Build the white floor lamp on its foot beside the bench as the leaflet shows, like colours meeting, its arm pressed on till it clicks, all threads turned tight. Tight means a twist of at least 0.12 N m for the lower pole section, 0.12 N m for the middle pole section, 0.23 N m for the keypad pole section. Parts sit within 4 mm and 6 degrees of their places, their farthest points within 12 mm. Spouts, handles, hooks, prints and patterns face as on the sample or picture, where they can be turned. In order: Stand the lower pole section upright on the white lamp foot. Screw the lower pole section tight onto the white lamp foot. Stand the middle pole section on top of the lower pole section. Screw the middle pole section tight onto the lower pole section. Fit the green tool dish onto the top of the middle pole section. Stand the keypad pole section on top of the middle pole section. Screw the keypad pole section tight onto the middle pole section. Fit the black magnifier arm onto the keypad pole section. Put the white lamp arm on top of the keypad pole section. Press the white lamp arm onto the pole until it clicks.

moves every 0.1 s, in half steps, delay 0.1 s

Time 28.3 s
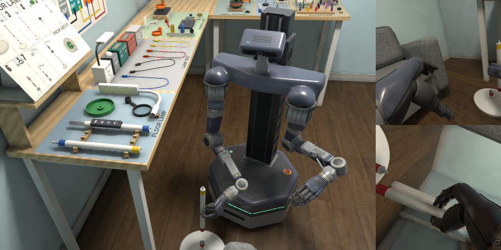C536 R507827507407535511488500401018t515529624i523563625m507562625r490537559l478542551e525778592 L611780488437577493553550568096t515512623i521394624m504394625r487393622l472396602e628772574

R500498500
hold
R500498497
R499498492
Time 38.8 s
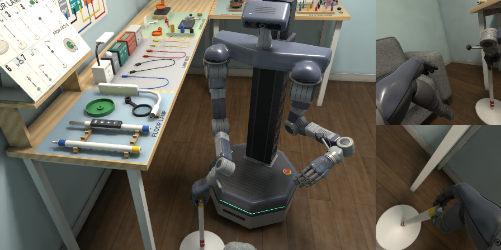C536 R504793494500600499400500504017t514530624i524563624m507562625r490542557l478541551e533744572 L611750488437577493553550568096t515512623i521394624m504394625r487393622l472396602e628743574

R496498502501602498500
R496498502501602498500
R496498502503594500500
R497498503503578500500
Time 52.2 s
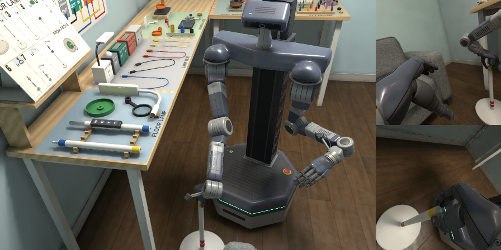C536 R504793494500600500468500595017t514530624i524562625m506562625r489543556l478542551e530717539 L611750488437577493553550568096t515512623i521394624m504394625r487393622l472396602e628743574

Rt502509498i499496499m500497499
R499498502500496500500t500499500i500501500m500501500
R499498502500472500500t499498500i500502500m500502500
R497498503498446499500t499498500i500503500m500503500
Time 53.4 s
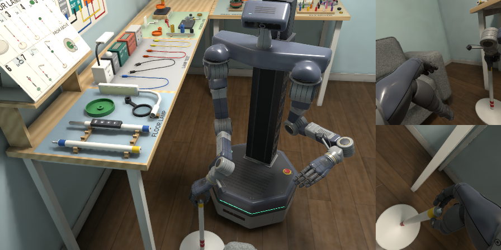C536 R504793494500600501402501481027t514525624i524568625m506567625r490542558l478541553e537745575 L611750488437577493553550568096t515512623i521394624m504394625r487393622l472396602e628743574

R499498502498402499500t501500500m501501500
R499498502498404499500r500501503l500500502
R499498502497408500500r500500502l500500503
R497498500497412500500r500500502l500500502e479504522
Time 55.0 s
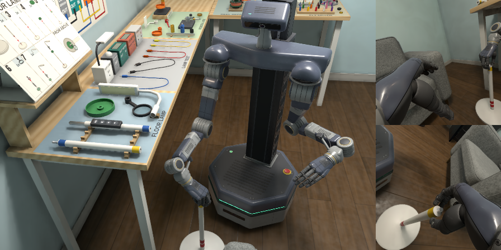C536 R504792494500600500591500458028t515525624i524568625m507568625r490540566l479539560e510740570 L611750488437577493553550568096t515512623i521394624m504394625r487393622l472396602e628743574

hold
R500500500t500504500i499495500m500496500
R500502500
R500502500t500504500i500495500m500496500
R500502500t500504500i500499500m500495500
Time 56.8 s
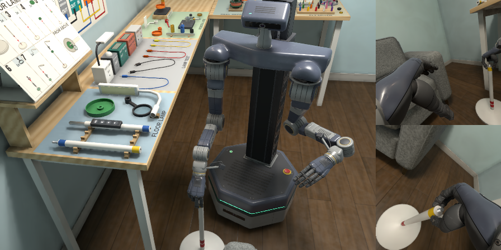C536 R504793494501600501469501405017t515530624i524562626m506562625r490540558l479539553e528749594 L611750488437577493553550568096t515512623i521394624m504394625r487393622l472396602e628743574

R500502500500596500500r500501498l500501499
R499502502500600500500
R499502502502600501500
R499502502502602501500r499502499l500501500
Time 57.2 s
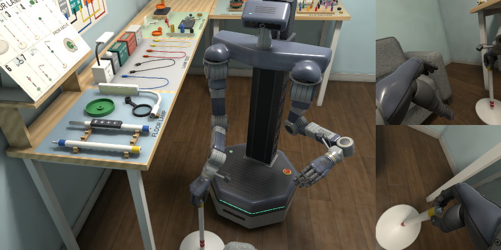C536 R504793494501600499415500447017t515530624i524562625m506562625r490541556l478541551e534748587 L611750488437577493553550568096t515512623i521394624m504394625r487393622l472396602e628743574

R497502500500602500500
R499502502501602498500
R499500502501602498500
R499502502503600500500
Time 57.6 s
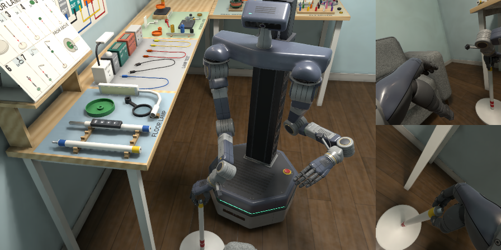C536 R504793494500600499402500522017t514530624i524562625m506562625r489543556l478542551e539741567 L611750488437577493553550568096t515512623i521394624m504394625r487393622l472396602e628743574

R497502503501600498500
R497500503501596498500
R499500502501582498500
R499500502500558500500
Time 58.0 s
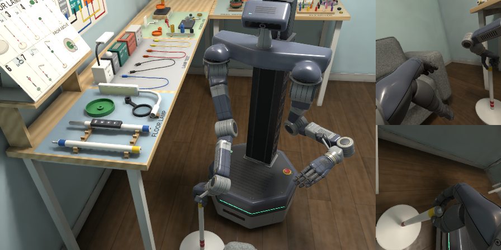C536 R504793494500600500444500583017t514530624i524562625m506562625r489543556l478542551e536724545 L611750488437577493553550568096t515512623i521394624m504394625r487393622l472396602e628743574

R497500503500528500500
R497500503500508497500t504521493
hold
hold
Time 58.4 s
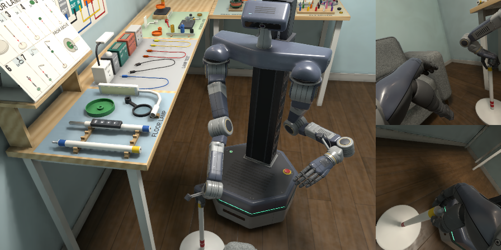C536 R504793494500600500468500595017t514530624i524562625m506562625r489543556l478542551e530717538 L611750488437577493553550568096t515512623i521394624m504394625r487393622l472396602e628743574

R499498502500500500500t503513496i499494498m500495498
R499498502500496500500t500502500i500499500m500499500
R499498502500474500500t500499500i500501500m500501500
R499498502500446500500t500498500i500503500m500503500
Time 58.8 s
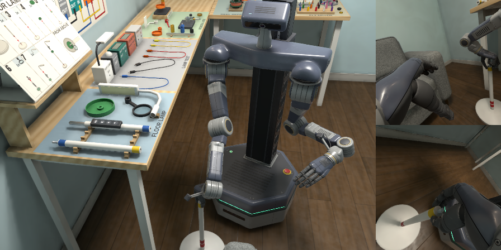C536 R504793494500600500466500594018t515529624i524562625m506563625r489543556l478542551e530717539 L611750488437577493553550568096t515512623i521394624m504394625r487393622l472396602e628743574

R499498502500424500500t500497500i500504500m500504500e553570571
R499498502500408500500
R500500503500400500500
R502498501500400500500
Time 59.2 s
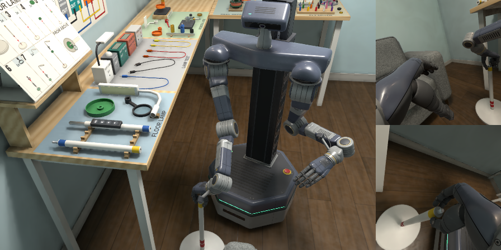C536 R504793494500600500422500563025t514526624i524566625m506567625r489543556l478542551e540731553 L611750488437577493553550568096t515512623i521394624m504394625r487393622l472396602e628743574

R500498500498400499500
R500498500498400499500i500501500r500499501l500499501
R500498500499400502500m500501500r500499502l500500503
R499498502499400502500t501500500i499501500r500498506l500499504
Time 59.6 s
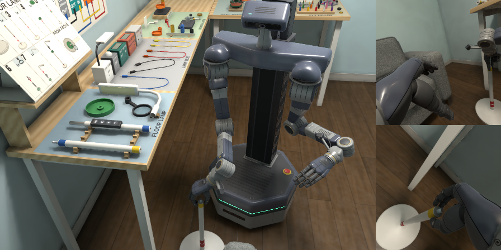C536 R504793494501600500400501491026t514526624i524567625m506567625r489543556l478542551e538745575 L611750488437577493553550568096t515512623i521394624m504394625r487393622l472396602e628743574

R499498502500402500500i499501500r500499504l501498506
R499498502498406499500r500499507
R497498500498410499500l501500502
R497496500500414500500r501499503l501500502e480502520
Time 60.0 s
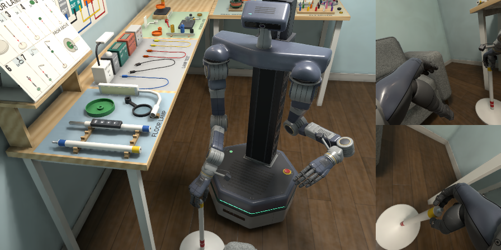C536 R504793494500600500434500425027t515525624i524568625m506568625r490541562l478540557e532749591 L611750488437577493553550568096t515512623i521394624m504394625r487393622l472396602e628743574

R497498500500416500500r500500502
R497500503500416500500r500500501e472498490
R500498500498412499500l500499501
R497498503500406500500
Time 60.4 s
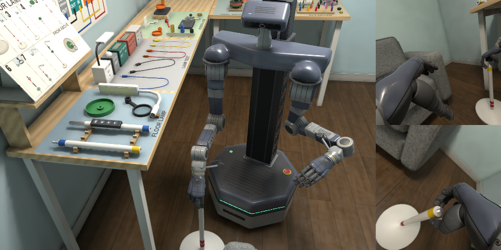C536 R504792494500600501493501400028t515526624i524568625m506568625r490540566l479540559e527749593 L611750488437577493553550568096t515512623i521394624m504394625r487393622l472396602e628743574

R500498500500400500500e452486439
R500498500498398499500
R499498502500404497500
R499496502501418498500
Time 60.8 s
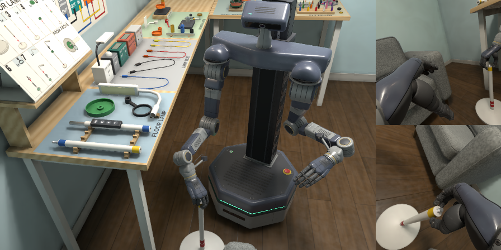C536 R504792494499600500563500422028t515526624i524568625m506568625r490540566l478539560e518746581 L611750488437577493553550568096t515512623i521394624m504394625r487393622l472396602e628743574

R499496502500440500500
R499498502500470500500
R499500502500492500500
hold
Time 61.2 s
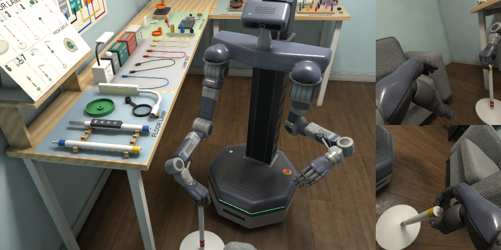C536 R504792494500600500591500458028t515526624i524568625m506568625r490540566l478539560e510740570 L611750488437577493553550568096t515512623i521394624m504394625r487393622l472396602e628743574

hold
Rt500505500i500495500m500495500
R502502501
Ri500495500m500495500
R500502500t500504500i500499500m500501500
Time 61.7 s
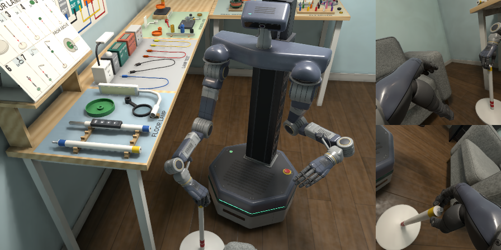C536 R504792494500600500591500458021t515529624i524565626m506565625r490540566l478539560e510740570 L611750488437577493553550568096t515512623i521394624m504394625r487393622l472396602e628743574

R499504502t501512497i499494498m500494498r500500499l501500499
R499504502500504500500t502525491i498487496m499488495r500500497l501500497
R502504501500526500500t504534484i497481493m499482492
R502502501500552500500r500500497l501500497
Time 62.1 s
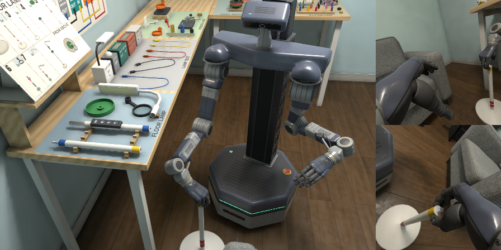C536 R504793494500600500590500457017t515531624i524564625m506564625r490540565l479539559e510741570 L611750488437577493553550568096t515512623i521394624m504394625r487393622l472396602e628743574

R502502501500574500500t504533485i497481493m499483492r500500497l501501497
R500502500500590500500
R500502500499598502500r500500497l500500498
R500502500499598502500r500501497l500500498
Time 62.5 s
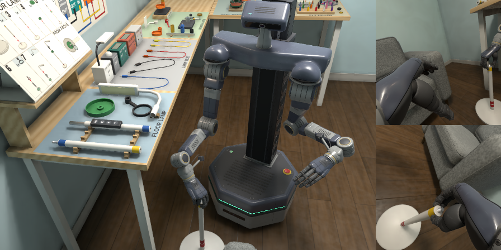C536 R504793494500600500557500418016t516532624i523563625m505562625r490540561l479540555e519747582 L611750488437577493553550568096t515512623i521394624m504394625r487393622l472396602e628743574

R500502500500594500500
R500502500500590500500e534504534
R500502500499586502500t503534484m501484493r500501498l500501498
R497502500499586502500e526500503
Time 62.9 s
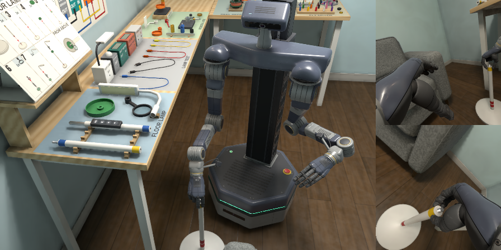C536 R504793494501600501489501401016t516532624i523563625m505562625r490541558l479540553e527749593 L611750488437577493553550568096t515512623i521394624m504394625r487393622l472396602e628743574

R497502500500590500500e530498483
R500504500500594500500t502534484r499501499l500501499
R499504502500598500500
R497504500502600501500
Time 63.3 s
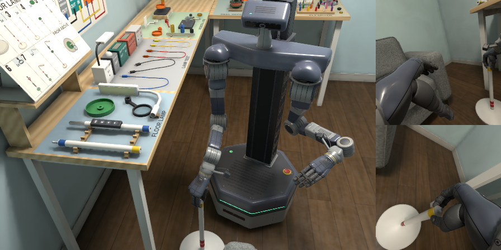C536 R504793494501600500429500429016t515531624i524562625m507562625r490542557l478541551e532749591 L611750488437577493553550568096t515512623i521394624m504394625r487393622l472396602e628743574

R497504500502600501500
R497502503500600500500e535468409
R497502503500600500500
R497504503502600501500e527444397
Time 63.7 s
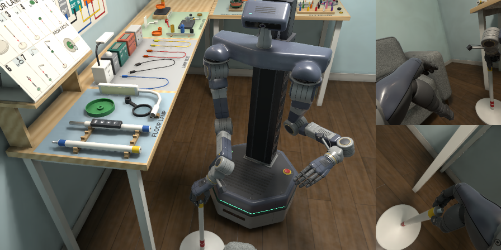C536 R504793494501600499400501497016t514531624i523561625m507562625r490542556l478541551e538744574 L611750488437577493553550568096t515512623i521394624m504394625r487393622l472396602e628743574

R497504503502600501500
R497502503500598500500t506535484i498484494r500501499
R497502503501592498500
R499502504501580498500
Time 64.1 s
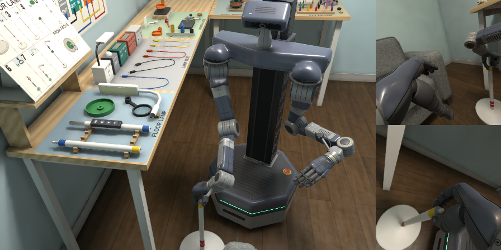C536 R504793494500600499425500566016t512531624i524561625m507562625r490542556l478541551e541730552 L611750488437577493553550568096t515512623i521394624m504394625r487393622l472396602e628743574

R500502503500562500500
R500502503500542500500t509535484i496486494m498483492
R500502503500524500500
R500502503500512500500t511535484
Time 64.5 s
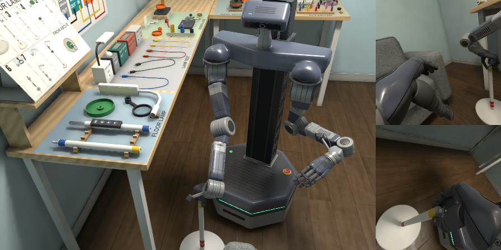C536 R504793494500600500463500593015t511531624i525560625m507563625r490543556l478541551e532718539 L611750488437577493553550568096t515512623i521394624m504394625r487393622l472396602e628743574

hold
hold
R502500504t511529489i498488496m499486494
Rt504511497i499495499m500494498
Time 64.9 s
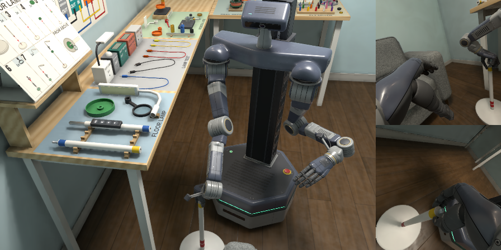C536 R504793494499600500467500595016t510531624i524560625m506563625r490543556l478541551e530716538 L611750488437577493553550568096t515512623i521394624m504394625r487393622l472396602e628743574

R502498504t500499500i500501500m500501500
Rt500498500i500502500m500502500
R500498503t500498500i500503500m500503500
Rt500497500i500504500m500504500
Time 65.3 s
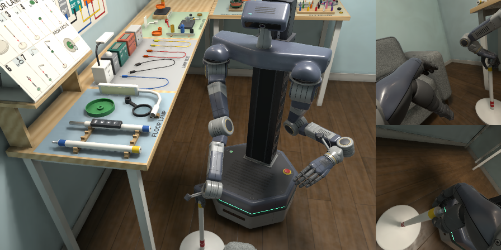C536 R504793494500600500468500595020t510528624i524562625m506564625r490543556l478541551e530716538 L611750488437577493553550568096t515512623i521394624m504394625r487393622l472396602e628743574

Rt502491500i500510500m500508500r500499502l500499501
Rt504492500i500508500m500506500r500498506l501498505
Rt504496500r500499505l500499504
R499492502t503500500r500499503l501499506e501492498 L499492502e502494501
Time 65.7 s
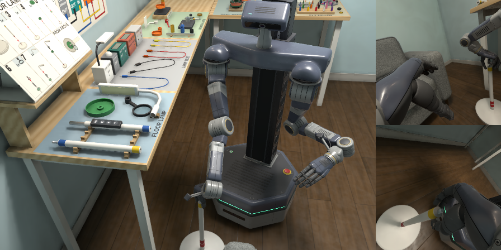C536 R504793494500600500468500595035t512521624i524571625m506571625r490542558l478540552e530716538 L611750488437577493553550568096t515512623i521394624m504394625r487393622l472396602e628743574

R499480502r500498504e501482498 L499482502e502482501
R502468501l501499504e500468500 L500468503e500468500
R500456503e502462501 L500456503e498462499
R500448503r500500502e507464504 L499448502e498460496
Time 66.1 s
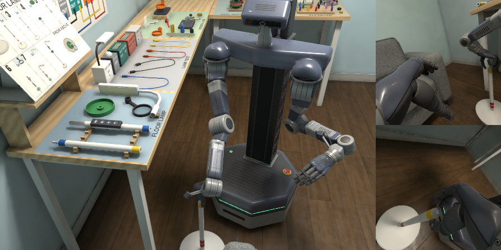C536 R504789494500600500468500595036t514521624i524572625m506572625r490540564l479539558e531713538 L611746488437577493553550568096t515512623i521394624m504394625r487393622l472396602e628739574

R500450503e506464502 L499450502e500462494
R499456502r500501501e500462500 L500456503e500462497
R499462502r500501501e496460499 L502462501e500462500
R500464503e497458497 L500464500e502460501
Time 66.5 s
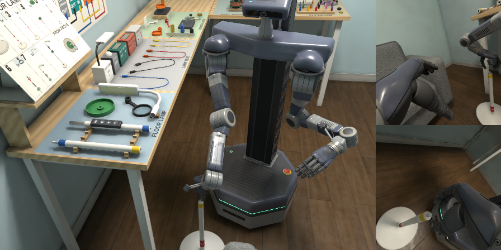C536 R504778494500600500468500595036t514521624i524572625m506572625r490540565l479539559e532705539 L611735488437577493553550568096t515512623i521394624m504394625r487393622l472396602e628730573

R499458502e500458500 L499460502e500460500
R500458500e500460500 L500458503e500460500
R500462503e498460499 L500460503e500460500
R500460503e498460499 L499460502e500460500
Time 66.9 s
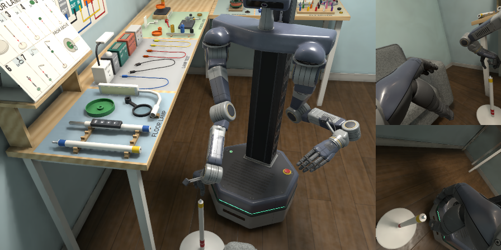C536 R504769494500600500468500595036t514521624i524572625m506572625r490540566l479539559e532696539 L611727488437577493553550568096t515512623i521394624m504394625r487393622l472396602e628722573

R500460503e498460499 L499460502e500460500
R499462502e497458497 L500462503e500460500
R499470502e493456496 L500470503e500460503
R499480502e490464497 L499480502e500468503
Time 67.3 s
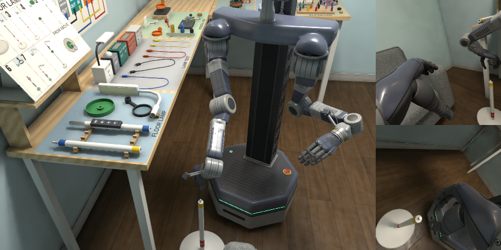C536 R504761494500600500468500595036t514521624i524572625m506572625r490540566l479539559e532687539 L611718488437577493553550568096t515512623i521394624m504394625r487393622l472396602e628713573

R500492503e494484498 L499492502
Re498498499
hold
hold
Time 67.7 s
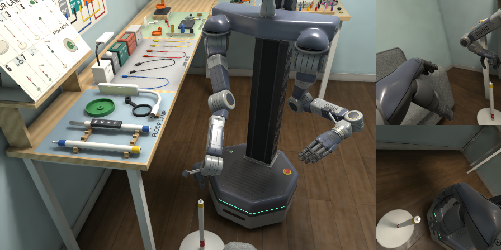C536 R504759494500600500468500595036t514521624i524572625m506572625r490540566l479539559e531682538 L611716488437577493553550568096t515512623i521394624m504394625r487393622l472396602e628708574

hold
R501488493497490503500t501495500i500505500m500505500
R504476483495480506500
R506460468494472508500t500496500
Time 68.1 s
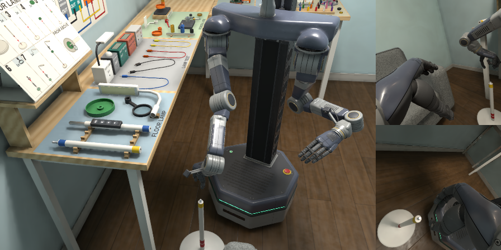C536 R504757492498600499463500593040t515519624i524574625m506575625r490540566l479539559e532683539 L611716488437577493553550568096t515512623i521394624m504394625r487393622l472396602e628709574

R503446456492466509500
R499438452493464512500
R497436453494464510500
R493434455494464510500
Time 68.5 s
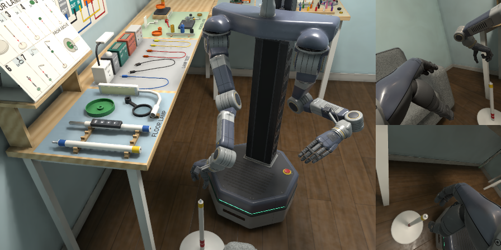C536 R504745482492599492440501580045t515517624i524577625m506577625r490540566l479539559e538683540 L611716488437577493553550568096t515512623i521394624m504394625r487393622l472396602e628709574

R488434458494464510500
R484434460495464509500
R478434464495464509500
R473432467495464509500
